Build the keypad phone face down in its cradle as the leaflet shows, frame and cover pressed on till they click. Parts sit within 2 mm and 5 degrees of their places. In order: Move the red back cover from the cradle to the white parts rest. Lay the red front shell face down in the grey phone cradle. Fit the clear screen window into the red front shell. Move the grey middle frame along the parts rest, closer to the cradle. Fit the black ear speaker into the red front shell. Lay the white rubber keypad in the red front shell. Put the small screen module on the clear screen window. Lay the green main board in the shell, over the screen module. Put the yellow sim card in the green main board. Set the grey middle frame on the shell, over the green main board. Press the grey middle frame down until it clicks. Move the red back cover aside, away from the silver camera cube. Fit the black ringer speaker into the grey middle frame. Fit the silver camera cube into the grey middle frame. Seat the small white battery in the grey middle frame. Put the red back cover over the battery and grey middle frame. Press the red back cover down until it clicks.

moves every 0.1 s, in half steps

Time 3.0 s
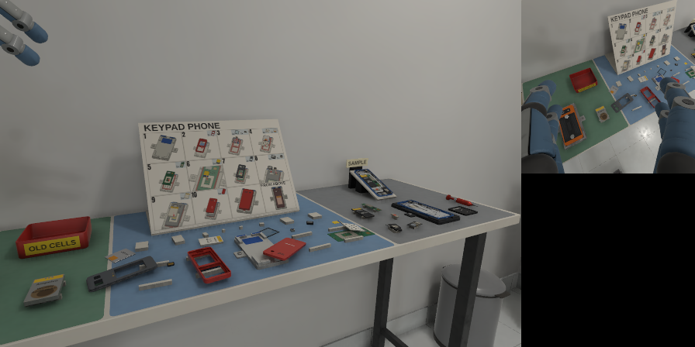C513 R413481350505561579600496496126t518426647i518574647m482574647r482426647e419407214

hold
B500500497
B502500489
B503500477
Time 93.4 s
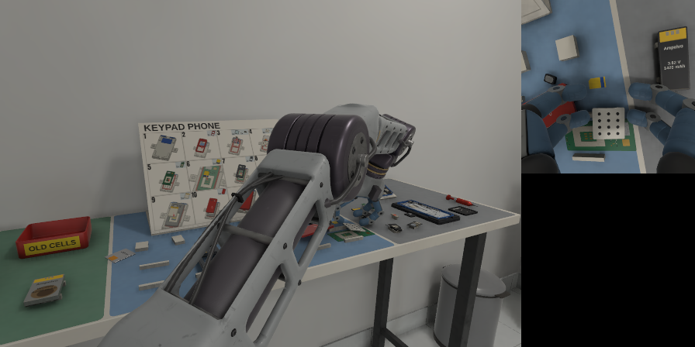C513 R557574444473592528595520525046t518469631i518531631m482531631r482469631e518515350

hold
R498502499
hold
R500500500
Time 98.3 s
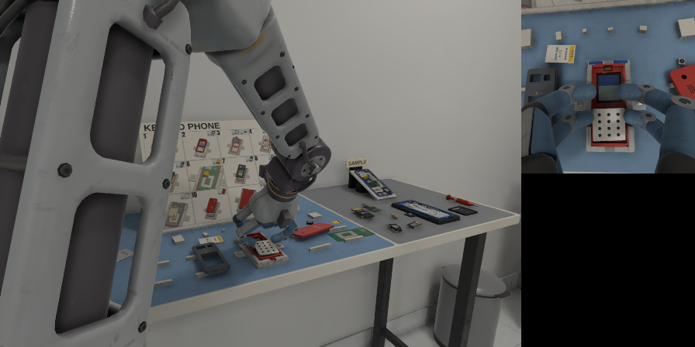C513 R498569408473582550591505541022t518480629i518518628m482526631r482474631e479469304

R500508500
R503506499
R504502498
hold
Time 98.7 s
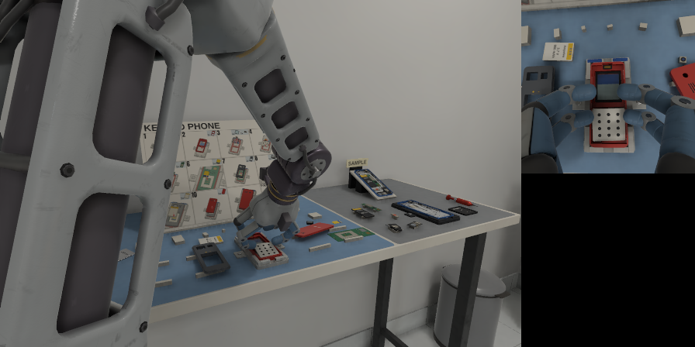C513 R499570407473582550591505541022t518480629i518518628m482526631r482474631e479469304

hold
hold
Rt500499500i500501500m500494497r500506497
Rt500495500i500506501m500498498r500502498
Rt500491501i500511502m500503499r500497499
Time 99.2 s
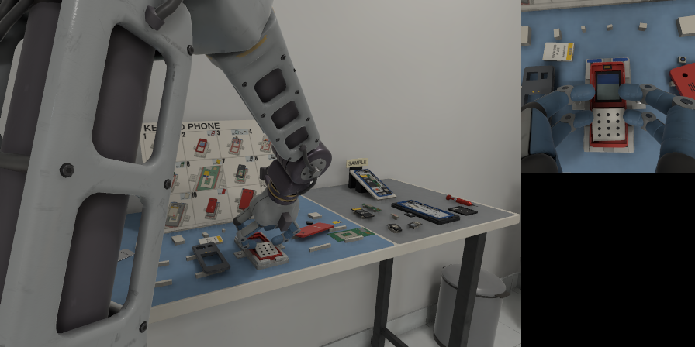C513 R499569407473582550591505541028t518477630i518521629m482526630r482473631e479469304

Rt500491501i500512502m500505500r500495500
Rt500494501m500506500
Rm500503500
hold
hold
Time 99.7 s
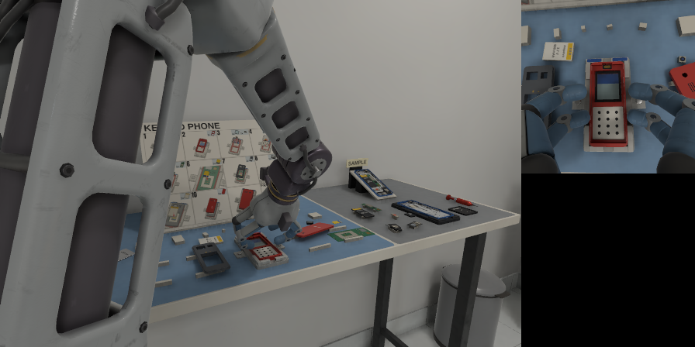C513 R499569407473582550591505541046t518469631i518531631m482531630r482469631e479469304

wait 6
R500492500t500502500i500498500m500498500r500502500
R499486502t500501500i500497499m500497499r500503499
R490478501t500499500i500499500m500499500r500501500
R476476501498502499500t500501500i500499500r500501500
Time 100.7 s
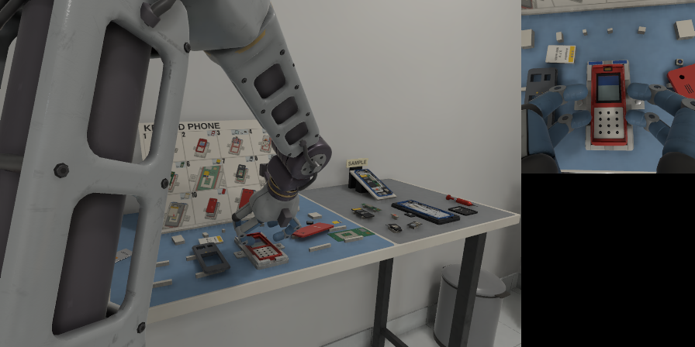C513 R499568407473582550591505541043t518470631i518529630m482529630r482471630e479469303

R444474503495512492500t500501500m500500501
R414478506490522486500
R402484503489528488500
R408490504489532491500
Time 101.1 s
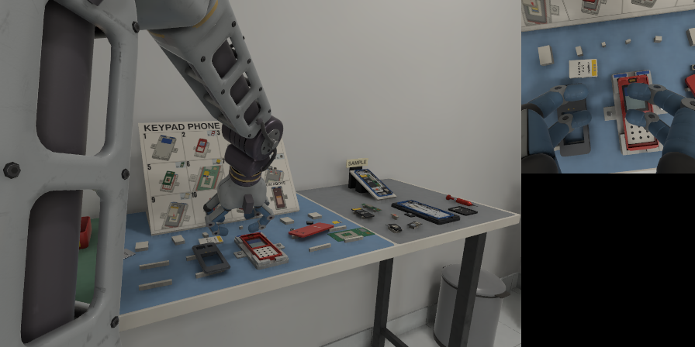C513 R483563408485587547596501529042t518471631i518529630m482529631r482471630e471467296

R407494506492538495500
R397496507494542506500
R387498503495546516500
R386502502494550525500
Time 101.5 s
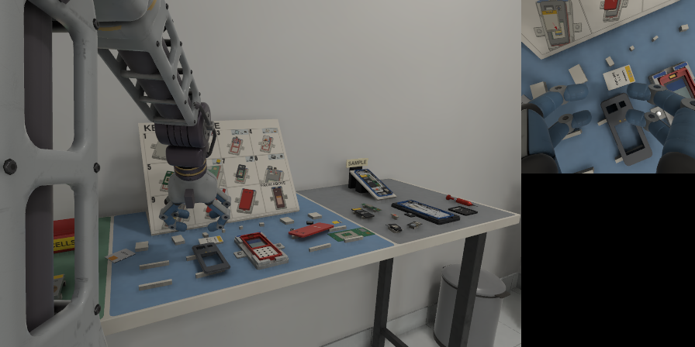C513 R462562409497589545600504500042t518471631i518529630m482529631r482471630e465466295

R388504501492552524500
R394508500489552517500
R398508500486550508500
R412512502483548497500
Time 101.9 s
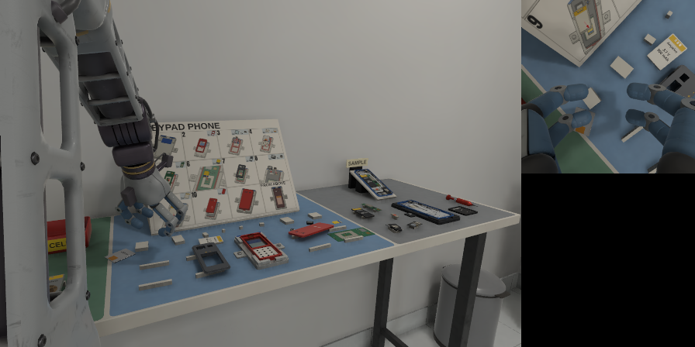C513 R440563409502592539592513463042t518471631i518529630m482529631r482471630e459468301

R429512501485542486500
R452512501489530484500
R474510500495518490500
R491508499498508496500
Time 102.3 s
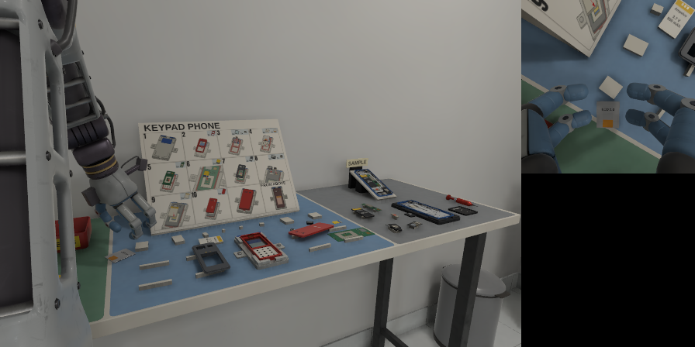C513 R430566409519594529582501442042t518471631i518529630m482529631r482471630e451471310

hold
R502500501
hold
hold
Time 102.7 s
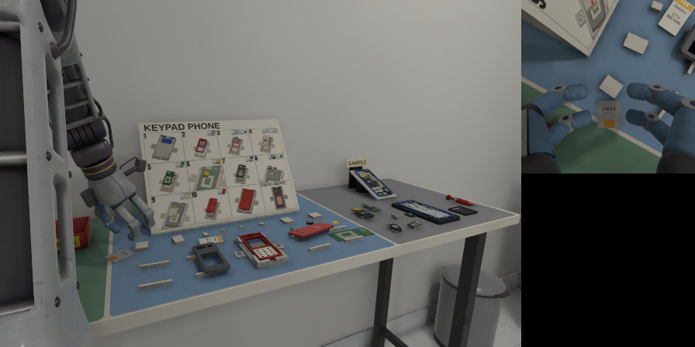C513 R429566409519594528581501442042t518471631i518529630m482529631r482471630e451471310

R500502500
R500512500498502499500
R500524500
R500534500
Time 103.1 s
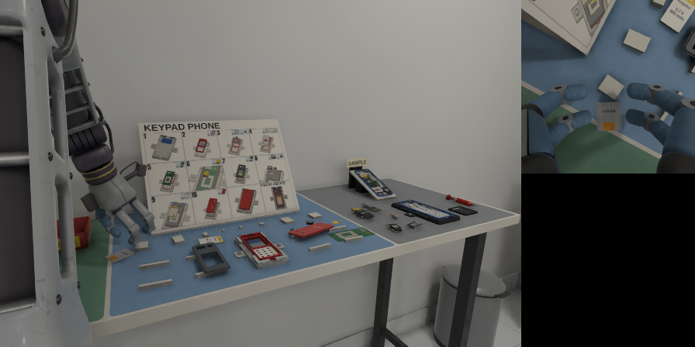C513 R429569409520594527581500441042t518471631i518529630m482529631r482471630e450472312

R501536498
R500530500
R500518500
R500508500
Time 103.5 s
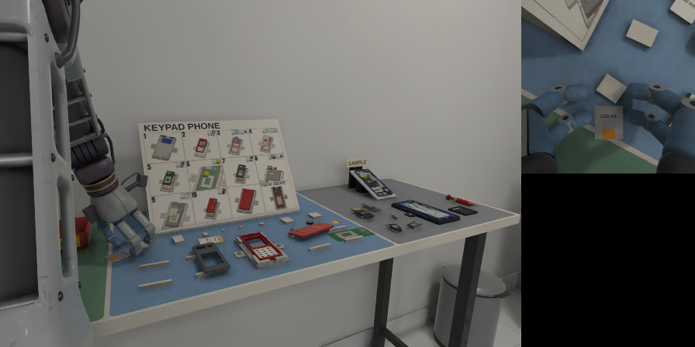C513 R429574409520594527581500441042t518471631i518529630m482529631r482471630e449473314

hold
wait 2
R500502500
R502504501
R502506501
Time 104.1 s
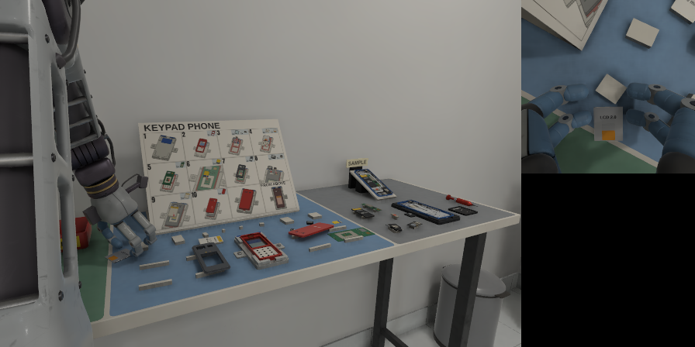C513 R430575409520594527581500441042t518471631i518529630m482529631r482471630e449473314

R500506500
R499506502
R499506502
R500500500
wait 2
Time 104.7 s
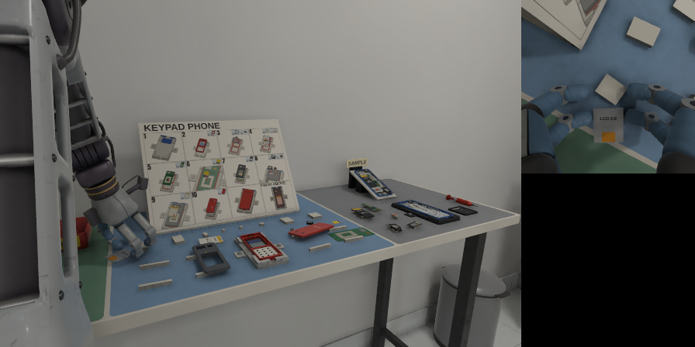C513 R430576409520594527581500441042t518471631i518529630m482529631r482471630e449473315

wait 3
Rt500501500m500499500
Rt500504500i500496500m500496500r500504500
Rt500505500i500495500m500495500r500505500
Rm500495500r500505500
Rt500503500i500496500m500496500r500504500
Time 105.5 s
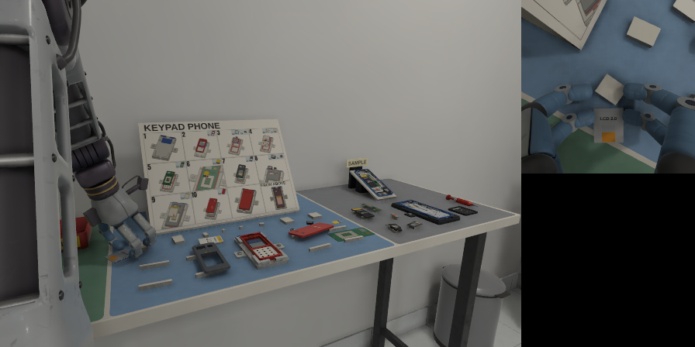C513 R430576409520594527581500441033t518475631i518524630m482525631r482476630e449473315

Rt500502500
Rt500498500i500499500r500501500
Rt500499499i500497499m500495498r500505498
Rt500502498i500494498m500492497r500508497
Rt500504498i500493497m500491496r500509496
R500502500
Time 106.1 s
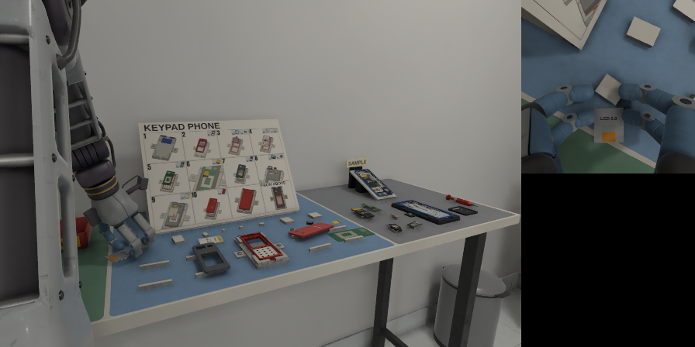C513 R430576409520594527581500441026t518477629i518519629m482525631r482476631e449473315

Ri500498499
Rt500497502i500507503m500498500r500502500
Rt500499502i500506503m500497500
Rr500503500
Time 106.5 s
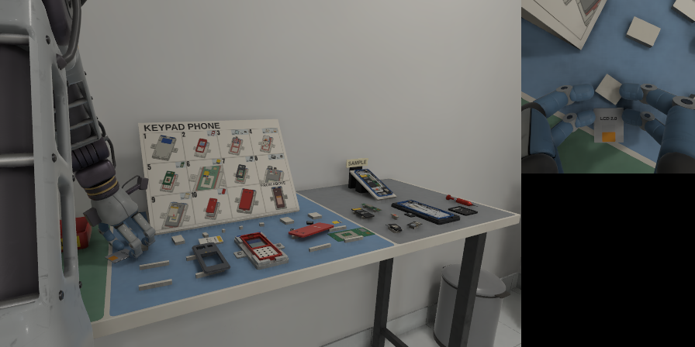C513 R430576409520594527581500441028t518477630i518521630m482525631r482476631e449473315

R500500500
R500492500m500496499r500504499
R500482500
R502476501m500495499r500505499
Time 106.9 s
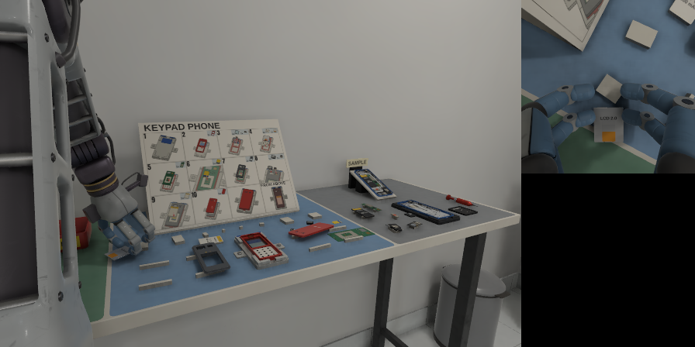C513 R430574409520594527581500441028t518478631i518522630m482524631r482476631e449473314

R503476502m500495498
R514470504m500494498r500505498
R532462506502498501500r500506498
R559460508506484506500r500506497
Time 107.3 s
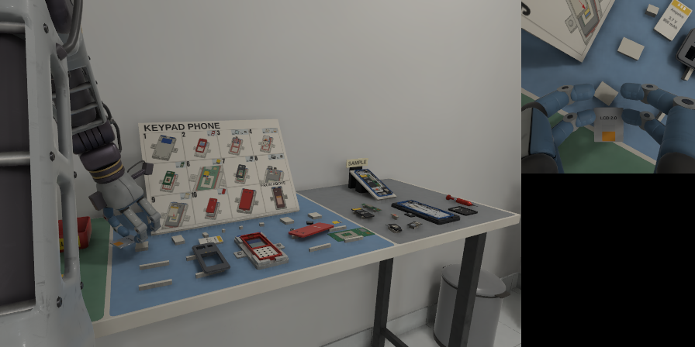C513 R434567410519594529582501442028t518478631i518522630m482524632r482476632e452472311

R583464514511466512500m500493497
R597472518515452510500r500507497
R602482518516446501500r500507497
R603490517514444490500m500492496
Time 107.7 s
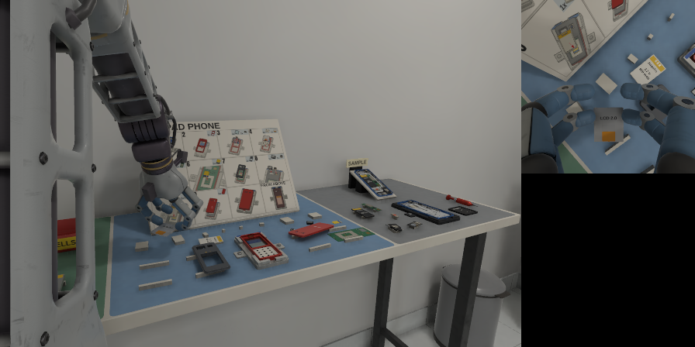C513 R451562413504592540595509469028t518478631i518522630m482524632r482476632e461468302

R604494518510442480500r500508496
R603498517509442478500
R601502516508442479500m500491496r500509496
R596506512508446484500r500509496
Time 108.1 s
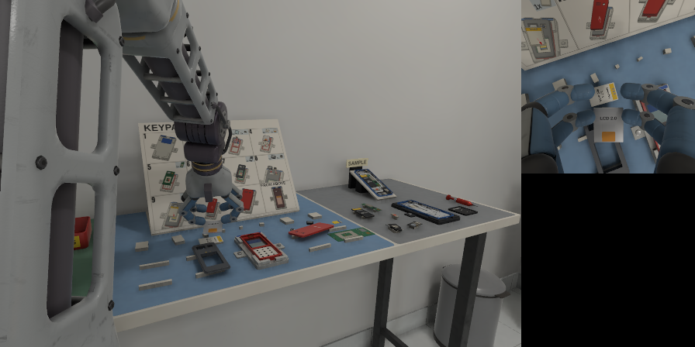C513 R475561417496588547599496515028t518478631i518522630m482524631r482476631e467468301

R590510511511452490500
R579512509514460497500m500490496r500510495
R566514508512472500500
R550518507506484501500m500489495
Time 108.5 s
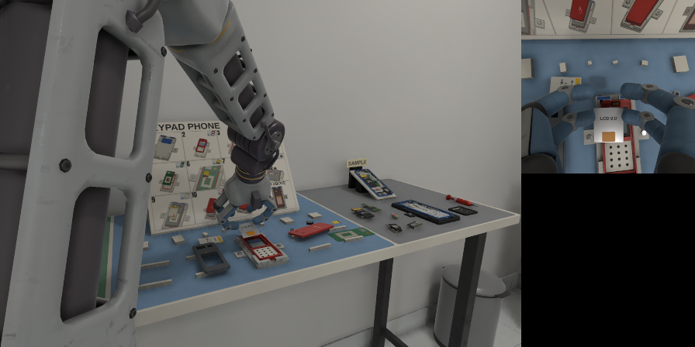C513 R490564419485584552592492539028t518478631i518522630m482524631r482476631e474469305

R528516504r500511495
R513514501
Rm500488495r500512494
R502504501
